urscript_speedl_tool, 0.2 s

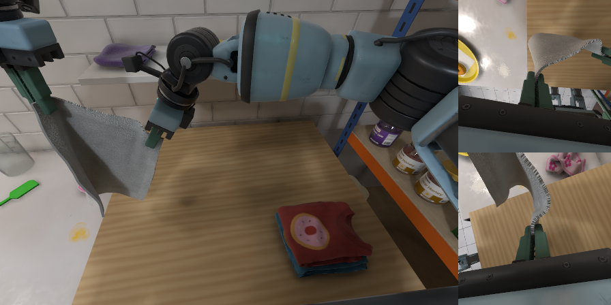R -165 284 324, -55 84 0, 0 -1 100, 4. L -306 177 290, -7 100 -6, 99 6 -9, 3. Base. Head -6 45. Camera 1394, 0 70 71, 100 0 0

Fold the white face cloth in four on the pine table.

speedl(in_tool([-0.046, -0.021, -0.049, 0.06, -0.38, -0.07]), a=5) # right
rq_move(241) # right
speedl(in_tool([-0.011, 0.011, 0.028, 0.01, 0.12, 0.63]), a=5) # left
rq_move(252) # left
set_base([0.000, 0.000, 0.00])
set_head([0.00, 0.00])
